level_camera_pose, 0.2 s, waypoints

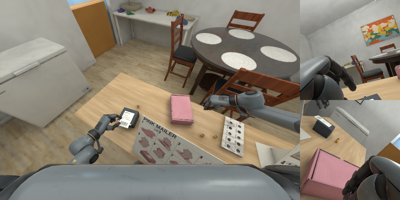R 375 569 340, -16 98 8, -87 -18 46, 0, tips 16 42 123, 24 53 125, 6 51 124, -13 52 121. L -191 572 255, 53 71 47, -12 61 -79, 9, tips 17 -28 123, 25 -63 124, 6 -44 74, -13 -41 66. Base. Head 0 54. Camera 721, 0 81 58, 100 0 0
R594642335484598508413482546000t500500500i500500500m500500500r500500500 L452643314553571547488561421009t500500500i500500500m500500500r500500500 B500500500 E500500

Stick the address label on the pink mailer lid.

Rt501503499i500497499m500499499 L451644309551569552503559419013t499503501i500495501m500500501r500500501
